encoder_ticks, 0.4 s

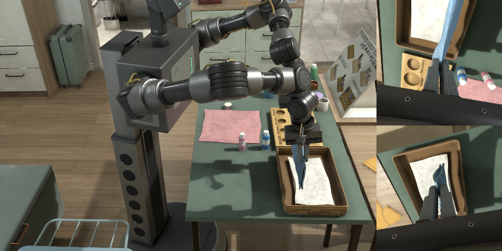R joints 117 15 -123 84 -63 24 -128, 612 -164 205, 9 3 -100, -95 -29 -10, 6. L joints 116 2 -113 89 -70 21 103, 550 44 205, 10 3 -99, -95 -29 -10, 4. Torso joints 726. Base. Camera 704 -1278 1081, -34 76 -56, 93 37 -6
3380,2217,646,3008,1333,2322,597,6,3366,2072,759,3060,1256,2282,3220,4,726,0,0,2048

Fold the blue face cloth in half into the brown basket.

3335,2123,594,2771,1357,2393,493,7,3345,2040,698,2886,1268,2299,3084,2,726,0,0,2048
